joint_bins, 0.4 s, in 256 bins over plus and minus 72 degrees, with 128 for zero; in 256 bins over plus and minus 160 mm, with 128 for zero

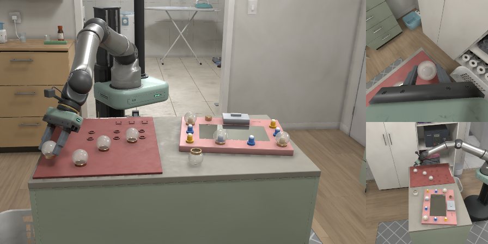R joints 51 62 19 54 -54 38 -123, 598 -606 59, 23 -60 -77, -93 -36 0, 47. Torso joints 501. Base. Camera 1679 -988 563, -72 60 -35, 63 78 3

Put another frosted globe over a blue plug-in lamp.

119 124 131 126 131 136 126 76 128 128 128 128
